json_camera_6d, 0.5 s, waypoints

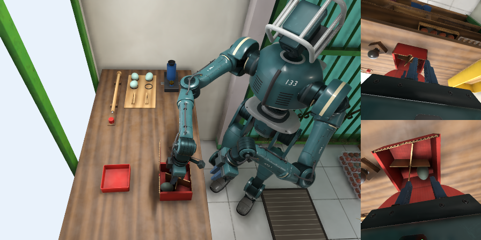R -33 233 1056, -25 65 71, 6 75 -66, 47. L 136 221 1021, -46 60 66, 4 75 -66, 18. Base. Camera 1878, 5 -67 -74
{"right": {"position": [-0.033, 0.233, 1.056], "rotation": [0.965, 0.122, 0.231, 0.065, 0.746, -0.662], "gripper": 0.047}, "left": {"position": [0.136, 0.221, 1.021], "rotation": [0.887, 0.277, 0.370, 0.040, 0.751, -0.659], "gripper": 0.018}, "base": [0.000, 0.000, 0.000]}

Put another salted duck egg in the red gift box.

{"right": {"position": [-0.029, 0.086, 1.167], "rotation": [0.937, -0.180, 0.298, 0.314, 0.805, -0.503], "gripper": 0.058}, "left": {"position": [0.029, 0.232, 1.067], "rotation": [0.865, 0.495, 0.081, -0.337, 0.693, -0.637], "gripper": 0.018}, "base": [0.000, 0.000, 0.000]}
